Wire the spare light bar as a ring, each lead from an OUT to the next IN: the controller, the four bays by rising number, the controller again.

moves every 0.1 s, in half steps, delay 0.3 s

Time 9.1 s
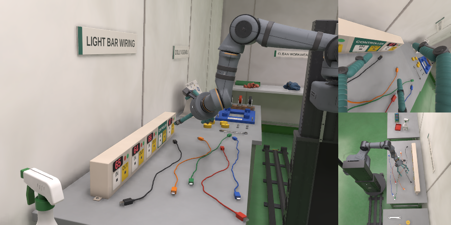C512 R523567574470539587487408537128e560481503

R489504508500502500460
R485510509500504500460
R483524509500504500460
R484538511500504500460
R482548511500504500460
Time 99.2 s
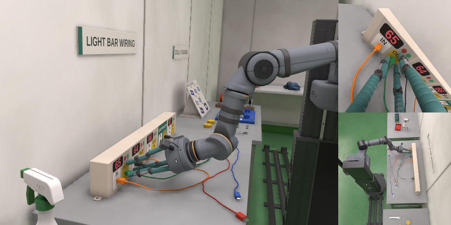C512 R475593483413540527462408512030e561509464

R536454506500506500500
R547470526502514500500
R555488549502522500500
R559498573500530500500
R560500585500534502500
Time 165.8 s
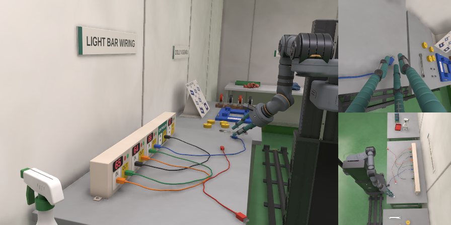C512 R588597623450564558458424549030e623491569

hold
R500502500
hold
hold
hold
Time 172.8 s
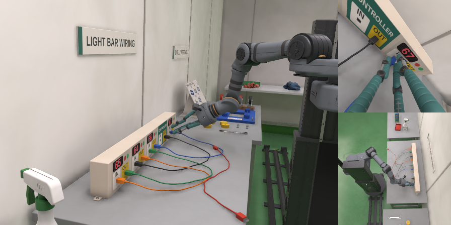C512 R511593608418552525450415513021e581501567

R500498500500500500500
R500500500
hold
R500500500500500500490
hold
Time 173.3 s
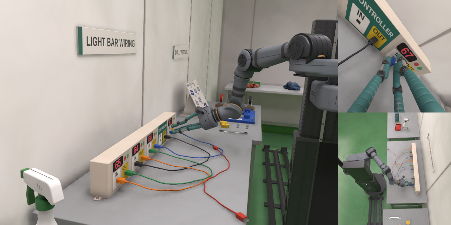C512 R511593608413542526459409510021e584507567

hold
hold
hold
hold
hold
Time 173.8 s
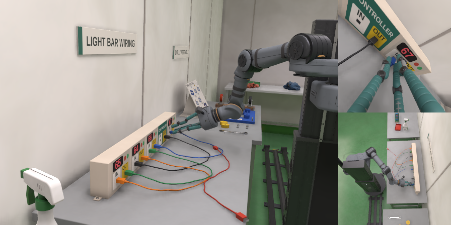C512 R511593608413542526459409510020e584508567

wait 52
R498500500
R496500501502502502500
R490500502
R484500503502502502500
R480500503
R478500504
R480500503500498502500
R480500503
R480500503503500504500
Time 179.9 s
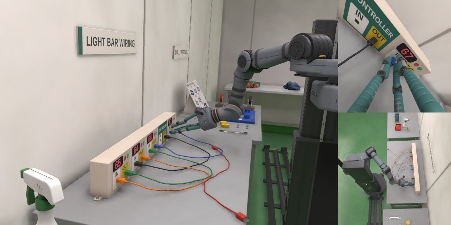C512 R510593608413541528460409510020e582509566

hold
R488498502
R496498501e505506491
R502498498
R506498497
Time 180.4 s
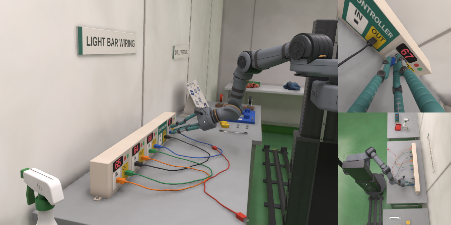C512 R510593608413541528460409510020e582509566

hold
hold
hold
hold
hold
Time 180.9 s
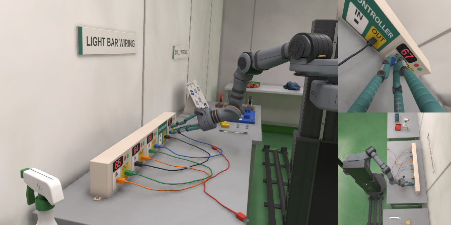C512 R510593608413540528461408509020e583510565

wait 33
R506498499500500500510
hold
hold
hold
R500498498
R504486497
R511470496
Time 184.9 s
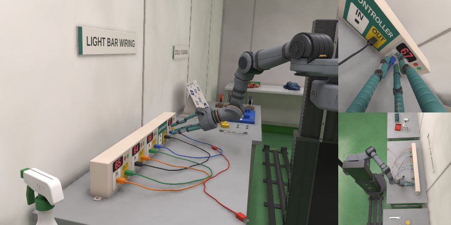C512 R511593608413539528461408509030e584510565

R523456494
R532452488498504500500
R539468477498514500500
R543484466500522500500
R544496460500530502500
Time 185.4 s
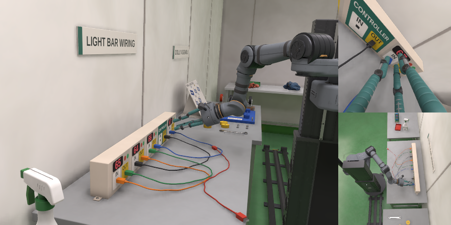C512 R513587607413540529461408509030e585503565

R545500458500538502500
R543502458498540500500
R541502458500540500500
R543502458500540500500
R543504458500542500500
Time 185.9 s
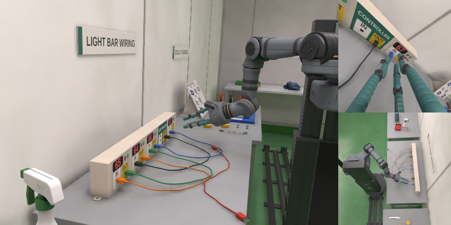C512 R526582597423539550466408519030e587495553

R543502458500542500500
R543502458500542500500
R542500460500542500500
R541502458500542502500
R541502456500542502500
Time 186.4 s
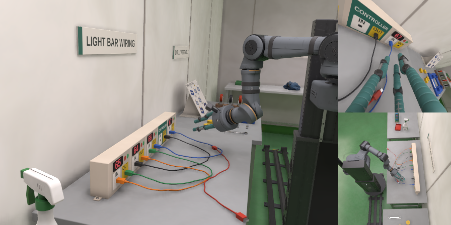C512 R537583585445540573475408531030e580494532

R543502456500540500500
R541502456500540500500
R543506456500542500500
R541518456500542500500
R539528457500540500500
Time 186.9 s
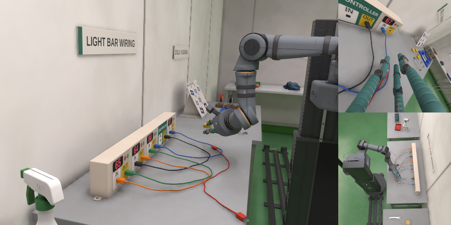C512 R549583574474540588488408538030e571494509

R536538461500536500500
R529538470500528500500
R517530483500516500500
R507518493500506500500
R502508498500502500500
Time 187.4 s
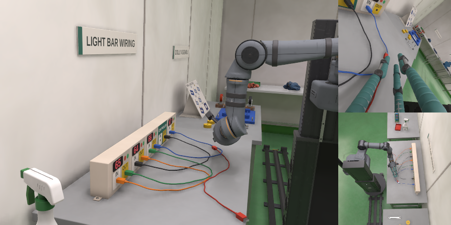C512 R559589564506540592502408540030e564500493

hold
R500500500
hold
R498500502500498500500
R496500513500490500500
R494500521500482500500
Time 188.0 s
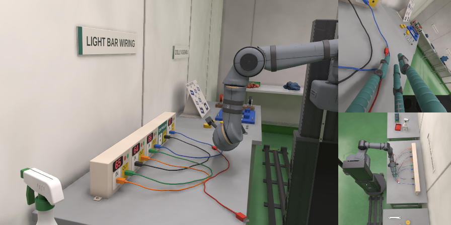C512 R560592562511539591504408539030e562505491

R493500528500476500500
R491502528500474502500
R489506528500474502500
R491506528500474500500
R491508530500474500500e520508553
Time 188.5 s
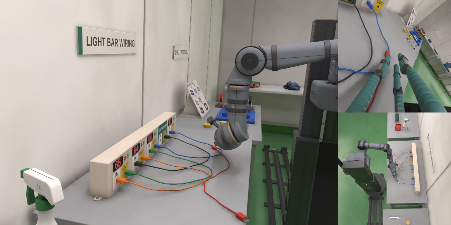C512 R559592566500539592499408539030e565505495

R491510528500476500500
R492518524500482500500
R495524517500488500500
R497524509
R498524502
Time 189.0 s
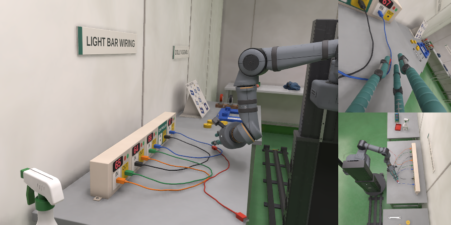C512 R556594574478539589491408538030e571507508

R500518500
R502512500498500500480
hold
R500506500
R498506500500500500500
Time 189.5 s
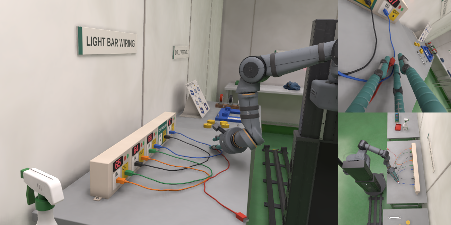C512 R556600576473539588489408537030e573513512

hold
hold
hold
hold
hold
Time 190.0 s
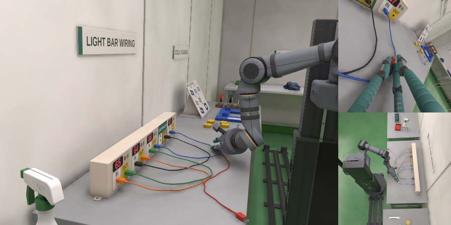C512 R556601576473539588489408537020e573513512

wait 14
R500486500
R498464500
R494438509500496500500
R489428518500490500500
R478442534500480500500
R468468548500470500500
R463488557500464500500e539492595
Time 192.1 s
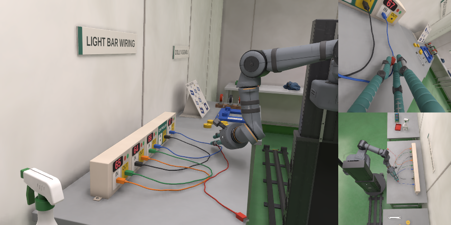C512 R555596576473540588488408538020e574506513

R461496558500462500500e542498602
R459500558500460500500
R459500558500460500500
R461500558500462500500
R459500558498462500500
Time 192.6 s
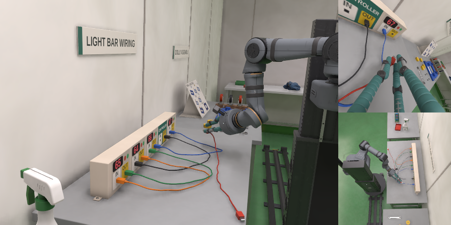C512 R547585589451540578478408533020e582497532

R455502559498460500500
R452504561500460500500
R450512562500462500500
R450522560500462498500
R453528555500466498500
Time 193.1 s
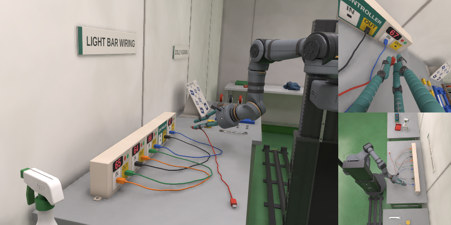C512 R535585604427540556469408524020e592498555

R461530545500474500500
R474524527500486500500
R486516513500494500500
R494508501
hold
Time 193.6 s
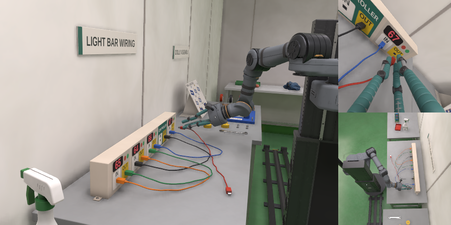C512 R524590618414540532462408514020e593508573

hold
hold
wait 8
R494500501500498500500
R488500502
R484502503500498502500
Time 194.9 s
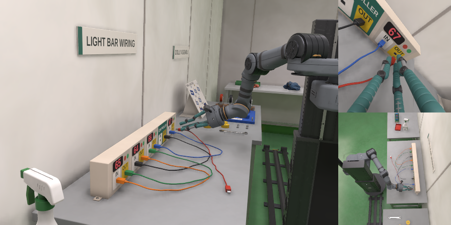C512 R521593621413540528462408512020e592511575

R484502503
R487500504
R487498504
R493500507
R500500510
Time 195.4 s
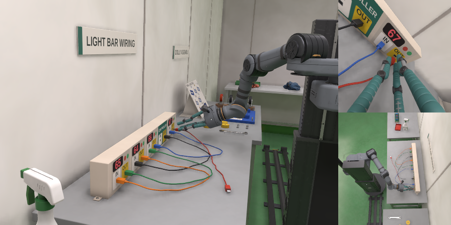C512 R518593621412539527463408511020e591512575

R497500507
R490500504
R485500505
R481500505502500500500
R481502505
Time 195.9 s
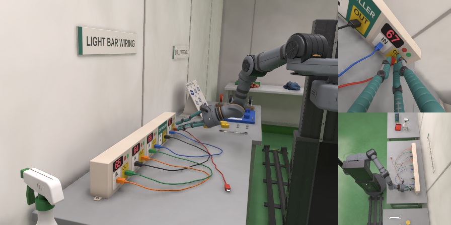C512 R516593622412539526463408511020e590513575

R483502505
R481502505
R479502506
hold
hold
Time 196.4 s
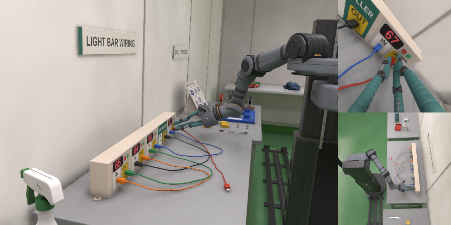C512 R514593623412540526462408511020e588513575

R490500502
R498500500
R504500499
R506498499
R508498499
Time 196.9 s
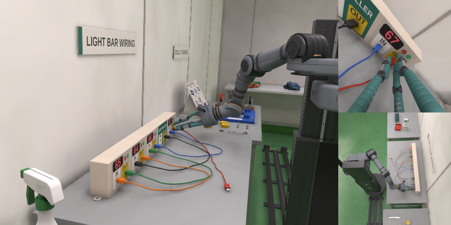C512 R514593623412540526462408511020e588513575

hold
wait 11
R502500500
R500500502
R498500502
R498500502500500498510
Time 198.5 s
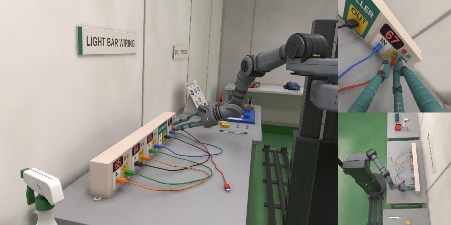C512 R514593623412539527462408511020e589513575

R496500503500500500504
hold
hold
R502500500
R506502497
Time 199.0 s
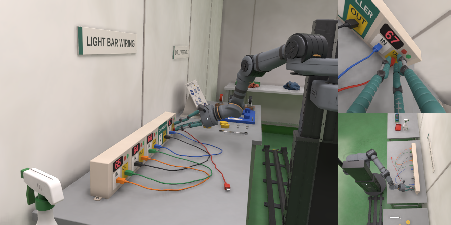C512 R514593623412539526462408511024e588513575

R511504496
R513506496
R513506496
R511506496
R508504499
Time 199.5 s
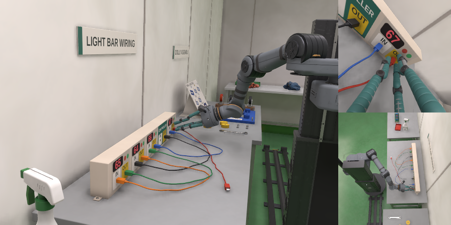C512 R515594623412539526462408511024e589513575

R506504499
hold
hold
R500498500500500500476
hold
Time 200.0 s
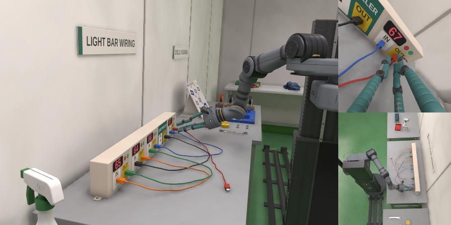C512 R518595622412539526462408510024e591514576

hold
hold
hold
hold
hold
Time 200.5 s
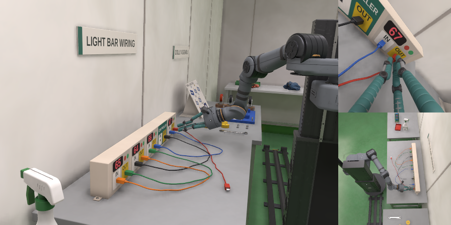C512 R518595622412539526462408511010e591514576

R500500500
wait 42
R498500500
R494500501
R486500502
R477500506
R470498505500500500500
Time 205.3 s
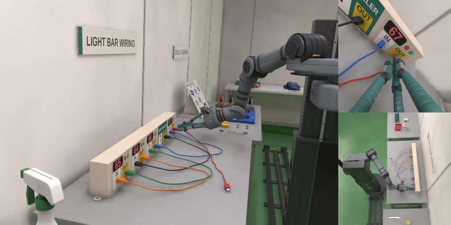C512 R518595622412539526462408511008e591514576

R465498506
R461500509
R463500509
R465500508
R474500504
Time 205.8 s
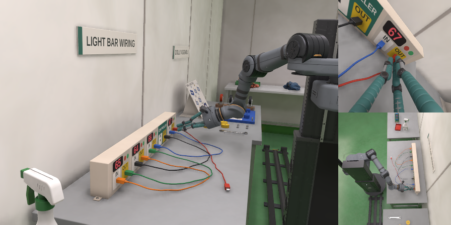C512 R517595622413541526461409512009e589513576

R486500502
R492500501
R496500501
R498500500
hold
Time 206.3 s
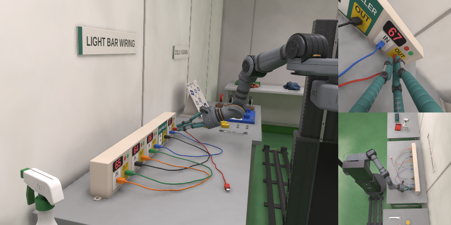C512 R517595622412540526462408511010e590513576

hold
hold
hold
hold
hold
hold
hold
hold
hold
hold
R500500500
hold
R502500500
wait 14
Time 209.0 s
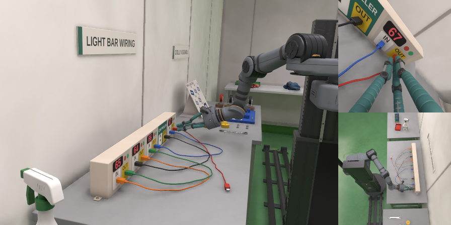C512 R517595622412539526462408511009e590514576

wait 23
R502500500500500500513
hold
hold
hold
R500500500
hold
R500498500
R502486500
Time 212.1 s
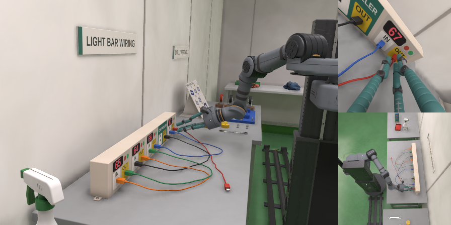C512 R517595622412539526463408511023e590514576

R506472497
R513456492
R515450483
R507462460
R495482436
R483496414e480480445
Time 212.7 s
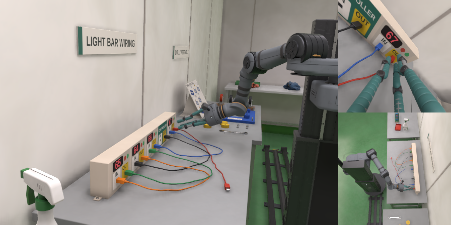C512 R519589621412539527462408511023e591508575

R475500401
R469500394500498498500
R470500396
R470502396
R470502396
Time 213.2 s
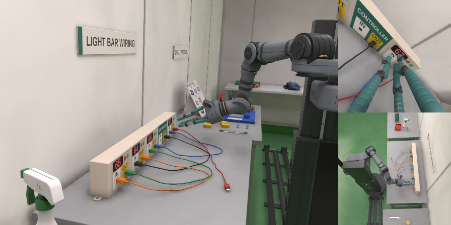C512 R517584603412539526462408511023e588499564

R468500396
R468500396
R470502396
R470504396
R470508396
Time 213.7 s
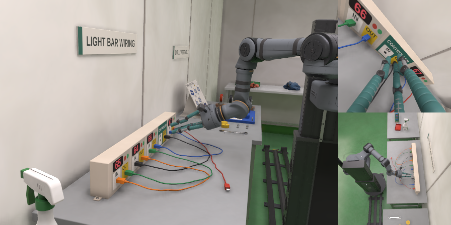C512 R509584575412540526461408511023e579496546

R470512398498498498500
R474516409
R479518427
R486516456
R495510481
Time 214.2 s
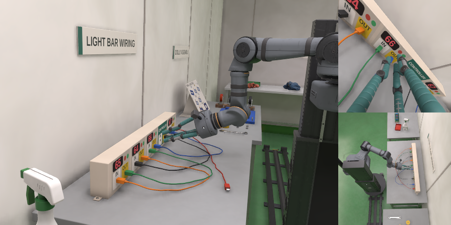C512 R501585549412540526461409511023e569497524

R499504496
hold
hold
R492512503
R485522505
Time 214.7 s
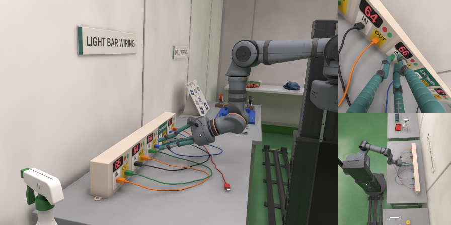C512 R497589536412541525461409511023e566500514

R482526503
R486522502
R492514501
R496508501
hold
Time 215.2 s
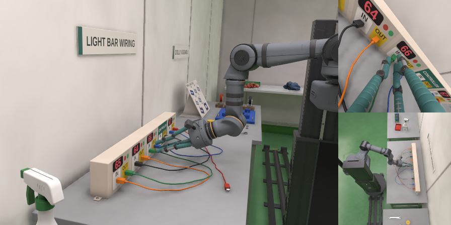C512 R495593537412541525461409511023e565504514

hold
R500500500500500500477
hold
hold
hold
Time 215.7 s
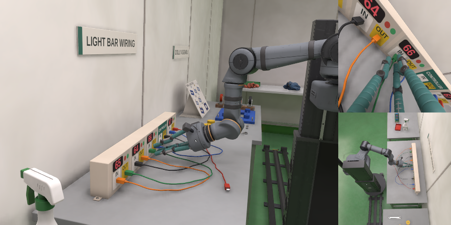C512 R493595537412541525461409511023e564506514

hold
hold
hold
hold
hold
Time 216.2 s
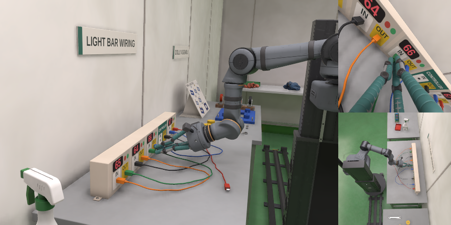C512 R493595537412541525460409511008e564506514

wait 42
R496500503
R490500504
R481498507
R473498509
R467498510
R463496510503500504500
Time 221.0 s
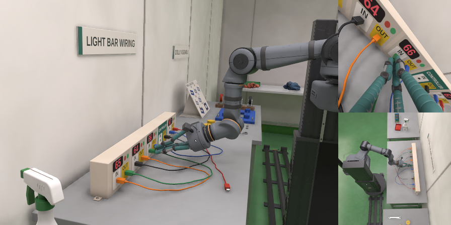C512 R493595537412542525460409512008e564506514

hold
R473494509
R490496504
R504498499
R512498498
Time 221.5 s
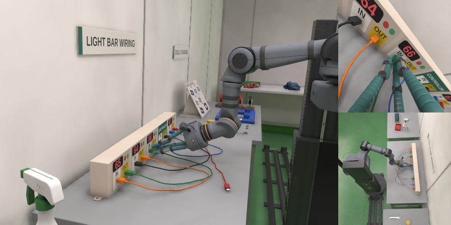C512 R491595538413543525459410512018e563506514

R517500495
hold
hold
hold
hold
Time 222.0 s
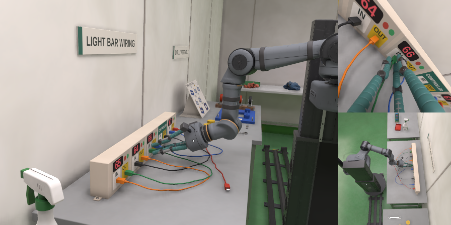C512 R491595538412540525462408510020e564507514

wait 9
R513502496
hold
hold
hold
R506500499500500500500
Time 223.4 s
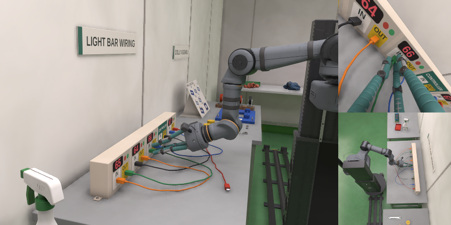C512 R491595538412540525461408511020e564507514

R498500500500500500510
R496498501502500500504
hold
R500502500
hold
R506502499498500498500
R510502498
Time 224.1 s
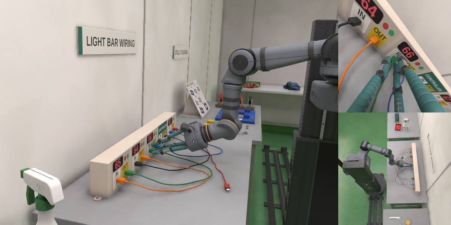C512 R491594538412539525462408509024e564507513

R510502498
R508500497
R506500497
hold
hold
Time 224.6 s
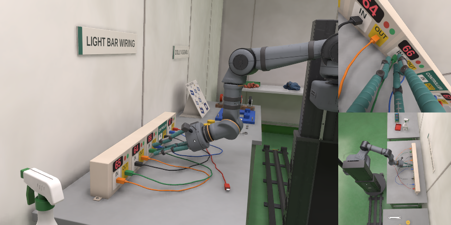C512 R493595537412540525461409510024e564507514

R500502500500500500476
hold
R500500500
hold
hold
